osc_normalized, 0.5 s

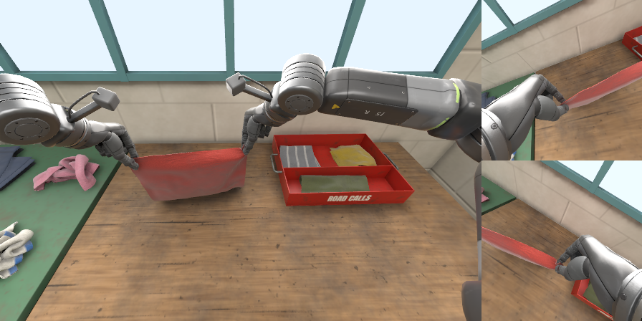R 481 -96 1069, -7 28 -96, 100 0 -7, 0, tips 14 40 125, 17 54 126, 7 45 63, -10 43 56, -22 42 51. L 478 173 1060, -7 -26 -96, -100 -1 7, 0, tips 16 -40 124, 16 -54 125, 7 -45 63, -10 -43 56, -22 -42 51. Base. Head -10 40. Camera 96 -14 1385, 72 -13 -68, -17 -99 1

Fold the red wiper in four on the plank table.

[-0.372, -0.005, -0.280, -0.009, 0.097, 0.001, 1.00, 0.000, 0.000, 0.000, 0.000, 0.000, 0.000, 0.000, 0.000, 0.000, 0.000, 0.000, 0.000, 0.000, 0.000, 0.000, -0.369, -0.002, -0.311, 0.000, 0.099, -0.006, 1.00, 0.000, 0.000, 0.000, 0.000, 0.000, 0.000, 0.000, 0.000, 0.000, 0.000, 0.000, 0.000, 0.000, 0.000, 0.000, 0.000, 0.000, 0.000, 0.000, 0.000]
